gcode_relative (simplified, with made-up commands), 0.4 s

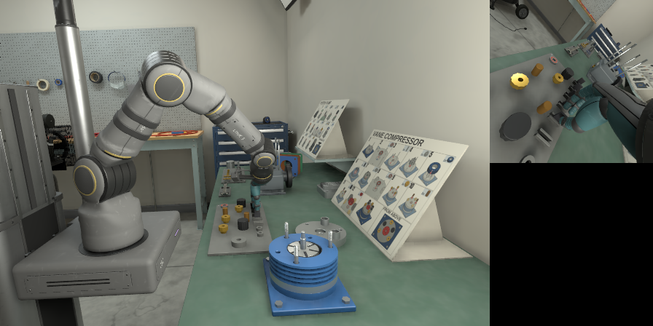R 408 219 56, 0 0 -100, -2 100 0, 14, tips 13 26 104, 20 53 105, 5 53 106. Base. Camera 363 -629 368, 2 98 -20, 100 -2 -4

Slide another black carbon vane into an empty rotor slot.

G91 G1 X0.5 Y0.0 Z-3.1 A0.0 B0.0 C0.0 S13.4
M100 (index) 0.0 -1.0 0.0
M100 (middle) 0.0 -1.6 0.0
